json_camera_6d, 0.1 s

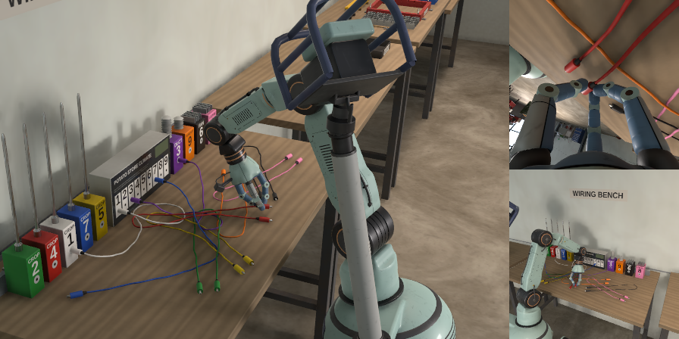R 17 98 1994, 43 84 34, -10 -33 94, 5, tips 0 -18 145, 3 5 141, -6 4 145. Base. Camera 1005, 3 -89 -45
{"arm": {"position": [0.017, 0.098, 1.994], "rotation": [-0.898, 0.435, 0.062, -0.097, -0.334, 0.938], "gripper": 0.005, "thumb": [0.000, -0.018, 0.145], "index": [0.003, 0.005, 0.141], "middle": [-0.006, 0.004, 0.145]}, "base": [0.000, 0.000, 0.000]}

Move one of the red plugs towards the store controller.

{"arm": {"position": [-0.003, 0.073, 1.980], "rotation": [-0.902, 0.416, -0.115, -0.270, -0.337, 0.902], "gripper": 0.015, "thumb": [0.000, 0.003, 0.134], "index": [-0.014, -0.007, 0.128], "middle": [0.019, -0.012, 0.124]}, "base": [0.000, 0.000, 0.000]}
